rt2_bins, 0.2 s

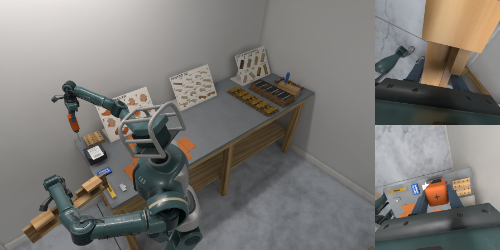R 474 -587 353, 21 8 -97, 34 -94 0, 42. L 497 -40 197, 0 1 -100, 56 -83 -1, 58. Base. Camera 104 769 1278, -20 -75 -64, -96 27 -2

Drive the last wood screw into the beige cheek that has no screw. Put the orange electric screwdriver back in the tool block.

0 128 128 128 128 128 128 181 128 128 128 128 128 128 214 134 129 130
